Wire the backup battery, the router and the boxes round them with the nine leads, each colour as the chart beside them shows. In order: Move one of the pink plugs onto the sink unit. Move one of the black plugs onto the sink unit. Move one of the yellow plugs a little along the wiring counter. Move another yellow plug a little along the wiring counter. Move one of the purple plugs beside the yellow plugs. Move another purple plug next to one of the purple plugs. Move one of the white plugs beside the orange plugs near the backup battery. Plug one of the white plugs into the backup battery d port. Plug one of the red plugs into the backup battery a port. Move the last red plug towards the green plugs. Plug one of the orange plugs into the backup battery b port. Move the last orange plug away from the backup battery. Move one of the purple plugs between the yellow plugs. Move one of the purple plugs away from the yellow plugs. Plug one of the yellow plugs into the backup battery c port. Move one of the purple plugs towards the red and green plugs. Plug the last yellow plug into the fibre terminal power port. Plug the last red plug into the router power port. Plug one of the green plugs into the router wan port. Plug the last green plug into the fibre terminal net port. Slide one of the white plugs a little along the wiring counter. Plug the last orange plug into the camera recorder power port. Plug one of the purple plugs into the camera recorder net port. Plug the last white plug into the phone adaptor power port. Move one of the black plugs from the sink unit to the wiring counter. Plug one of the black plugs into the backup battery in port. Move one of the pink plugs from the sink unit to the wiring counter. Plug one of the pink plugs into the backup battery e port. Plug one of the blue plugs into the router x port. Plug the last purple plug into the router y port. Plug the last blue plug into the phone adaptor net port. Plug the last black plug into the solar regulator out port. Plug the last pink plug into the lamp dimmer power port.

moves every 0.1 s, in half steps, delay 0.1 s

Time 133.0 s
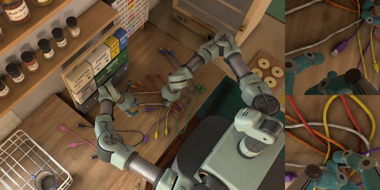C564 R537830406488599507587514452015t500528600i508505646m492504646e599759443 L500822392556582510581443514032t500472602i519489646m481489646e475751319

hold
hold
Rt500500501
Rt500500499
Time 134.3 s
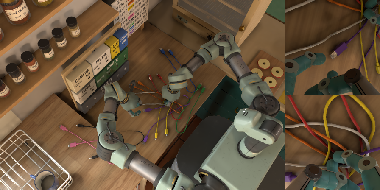C564 R537830406488599507587514452015t500528602i508505646m492504646e599759443 L505824392544589508588455516031t500471602i518489646m481489646e476747321

Rt500500498 L569520505492498546500
L555522501494498539500
R499502498 L538524499496498527500
L522524498497498515500
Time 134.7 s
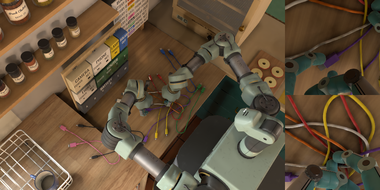C564 R537830406488599507587514452015t500528600i508505646m492504646e599759443 L514828393523597504595476518031t500471602i518489646m481489646e482740329

L510520497
Rt500500501 L503514497500500503500
Rt500500502
Li501499501m501500501
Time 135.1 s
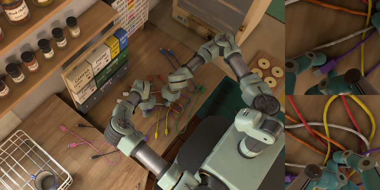C564 R537830406488599507587514452015t500528601i508505646m492504646e599759443 L515830393520598504596480519030t500472602i517490646m481490646e484741331

Li502498501
Rt500500501 Li503498502m502498502
Rt500500498 Li504497503m502498502
Li489506498m511505498
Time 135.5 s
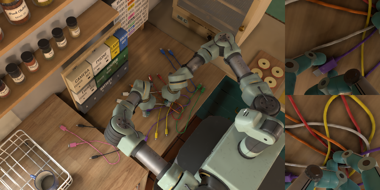C564 R537830406488599507587514452015t500528602i508505646m492504646e599759443 L515830393520598504596480519030t500471602i518490647m482490647e484740331

Li488506496m514507495
Lm512506495
Li495500498m507502497
R500500497t500500501 Li495499499m506500498
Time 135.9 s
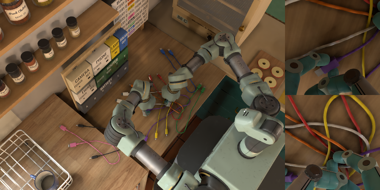C564 R537830406488599507587514452015t500528600i508505646m492504646e599759443 L515830393520598504596480519022t500472602i514494646m487494646e484741331

Rt500500502 Lm506499498
Rt500500502
hold
R502502499
Rt500500498
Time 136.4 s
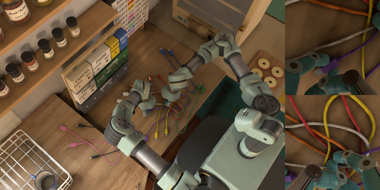C564 R537830406488599507587514452015t500528602i508505646m492504646e599759443 L515830393520598504596480519023t500471602i514494646m487494646e484741331

hold
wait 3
Rt500500501 L502496496
Rt500500502 L503486497
L503472495500498500500
